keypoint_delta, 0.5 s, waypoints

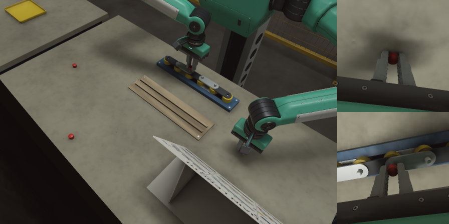R 110 666 742, -2 100 0, -73 -1 68, 17. L 273 728 391, -1 100 1, -73 -1 68, 17. Base. Camera 742, 2 80 60, 100 -2 0

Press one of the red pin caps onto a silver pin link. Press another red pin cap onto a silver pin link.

R500506500493500505506501493 L500500501506499493494499505 B500500500
